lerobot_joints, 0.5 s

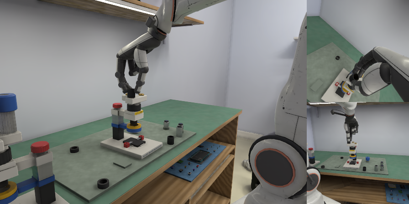R joints -1 -13 109 5 59 -51, 546 90 248, 1 1 -100, 89 46 2, 19, tips 21 46 176, 34 87 179, 9 85 177, -14 58 81, -31 58 74. Torso joints 328. Base. Camera -117 462 359, 80 -56 -21, -57 -82 1
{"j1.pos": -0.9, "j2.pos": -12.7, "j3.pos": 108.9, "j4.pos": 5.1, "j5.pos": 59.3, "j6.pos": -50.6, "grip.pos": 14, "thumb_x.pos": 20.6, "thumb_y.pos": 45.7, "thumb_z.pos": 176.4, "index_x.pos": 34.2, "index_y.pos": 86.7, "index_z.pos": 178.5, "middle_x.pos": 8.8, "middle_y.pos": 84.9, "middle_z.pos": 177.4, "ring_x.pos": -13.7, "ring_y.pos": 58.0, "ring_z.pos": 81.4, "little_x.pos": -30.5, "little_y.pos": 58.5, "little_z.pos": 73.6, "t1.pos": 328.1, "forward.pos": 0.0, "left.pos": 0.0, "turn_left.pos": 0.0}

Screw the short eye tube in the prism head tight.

{"j1.pos": -12.2, "j2.pos": -16.2, "j3.pos": 112.1, "j4.pos": -26.8, "j5.pos": 55.5, "j6.pos": 6.3, "grip.pos": 3, "thumb_x.pos": 23.6, "thumb_y.pos": 54.3, "thumb_z.pos": 174.3, "index_x.pos": 33.1, "index_y.pos": 79.6, "index_z.pos": 176.4, "middle_x.pos": 8.3, "middle_y.pos": 82.8, "middle_z.pos": 176.4, "ring_x.pos": -14.2, "ring_y.pos": 61.3, "ring_z.pos": 79.3, "little_x.pos": -30.5, "little_y.pos": 59.2, "little_z.pos": 72.5, "t1.pos": 328.1, "forward.pos": -0.1, "left.pos": 0.0, "turn_left.pos": 0.0}
